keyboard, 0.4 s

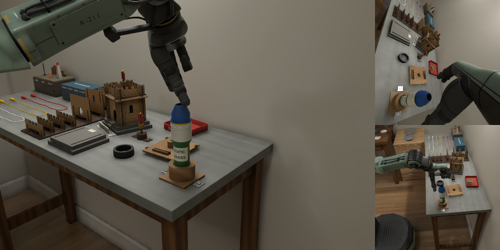R -20 186 736, 34 94 6, -17 0 99, 115, tips 20 -13 147, 31 125 149, 8 125 150, -13 49 79. Base. Camera 405, 0 34 94, 100 1 0

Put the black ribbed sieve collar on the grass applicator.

> a24 f16 w14 k1 q2 j2 x12 thumb 0 12 0 index 0 -7 1 middle 0 -8 0
